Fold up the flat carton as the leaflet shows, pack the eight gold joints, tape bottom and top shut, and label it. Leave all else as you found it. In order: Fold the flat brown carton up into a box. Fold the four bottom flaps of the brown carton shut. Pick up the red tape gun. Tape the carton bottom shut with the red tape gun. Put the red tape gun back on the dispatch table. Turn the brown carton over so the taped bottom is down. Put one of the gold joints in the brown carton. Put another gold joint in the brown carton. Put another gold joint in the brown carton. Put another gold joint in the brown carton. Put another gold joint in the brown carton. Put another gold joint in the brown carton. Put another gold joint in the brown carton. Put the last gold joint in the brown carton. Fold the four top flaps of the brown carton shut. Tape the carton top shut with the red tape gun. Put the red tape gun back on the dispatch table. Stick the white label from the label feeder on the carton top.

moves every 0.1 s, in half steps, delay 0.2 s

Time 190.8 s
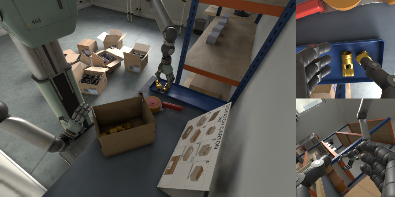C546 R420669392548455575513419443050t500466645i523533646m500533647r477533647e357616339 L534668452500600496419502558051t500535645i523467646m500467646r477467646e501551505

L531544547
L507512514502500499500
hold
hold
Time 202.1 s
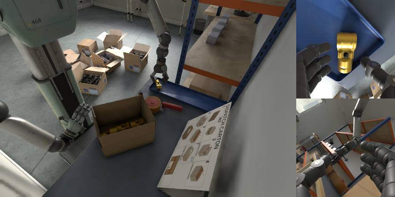C546 R420669391548455575513419443050t500466645i523533646m500533647r477533647e357616339 L525678470500600500401500484051t500535645i523467647m500467647r477467647e496554516

L500544500500498500500t500495500i500505500m500505500r500505500
L499538498t500494500i500505500m500505500r500505500
L499518498t500494500i500505500m500505500r500505500
L496506498t500494500i500505500m500505500r500505500
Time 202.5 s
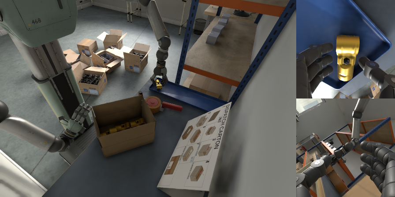C546 R420669392548455575513419443050t500466645i523533646m500533647r477533647e357616339 L526686470499600500402499483042t500531645i523471647m500471647r477472647e497558512

Lt500494500i500505500m500505500r500505500
L498498501t500494500i500505500m500505500r500505500
Lt500494500i500505500m500505500r500505500
Lt500500499i500505500m500501500r500505500
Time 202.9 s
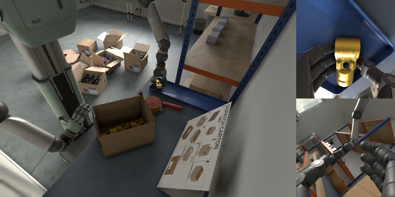C546 R420669392548455575513419443050t500466645i523533646m500533647r477533647e357616339 L525687470500600500402500483030t500525645i523477647m500477647r477477647e497559512

Li500505500r500501500
Lt500500499i500505500
Lt500489497i500502499m500505498r500504498
Lt500481494i500505497m500509497r500509497
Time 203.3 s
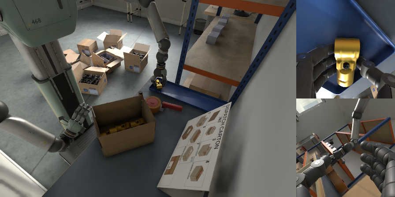C546 R420669392548455575513419443050t500466645i523533646m500533647r477533647e357616339 L526687470500600500402500483030t500526645i523482647m500478647r477479647e497559512

Lt500476491i500509496m500512496r500512496
Li500511496
Lr500513496
Lm500512496
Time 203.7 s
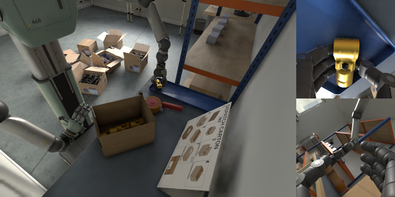C546 R420669392548455575513419443050t500466645i523533646m500533647r477533647e357616339 L526687470500600500402500483026t500522644i523481647m500479646r477479647e497559512

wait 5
L497488499
L497476499
L497452499
L494430492502506499500e499464517
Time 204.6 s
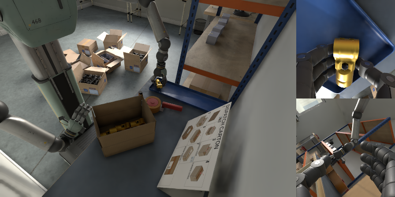C546 R420669392548455575513419443050t500466645i523533646m500533647r477533647e357616339 L526685470500600500402500483026t500522644i523481647m500479646r477479647e497558513

L482420459502534499500e507460500
L468420423502564496500e517468475
L458422408504576495500e521470460
L457422406505578497500e523470448
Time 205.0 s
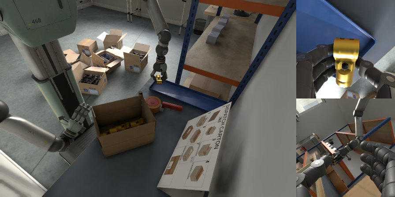C546 R420669392548455575513419443050t500466645i523533646m500533647r477533647e357616339 L521667459502600501401502515026t500522644i523481647m500479646r477479647e498550514

L457420406504580499500e526464437
L456422409504578499500
L454424408504578499500
L453428407504578499500t500480493i500512496
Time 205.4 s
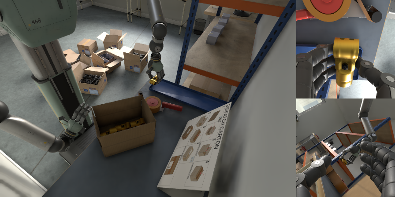C546 R420669391548454575513419443050t500466645i523533646m500533647r477533647e357616339 L514652441504600502422502563026t500522644i523481647m500479646r477479647e503543502

L453434407506578501500
L453440407506578501500e508462404
L451448405504578502500e501460396
L452456402504578502500
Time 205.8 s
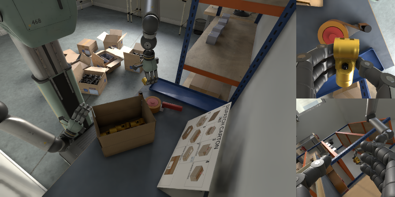C546 R420669391548454575513419443050t500466645i523533646m500533647r477533647e357616339 L502636417506600503480498598026t500522645i523481647m500479646r477480647e506535483

L452466402502578503500e485462390
L453478399503578505500e476458388
L455492400503576505500e470476390
L454508398501578504500e468498397
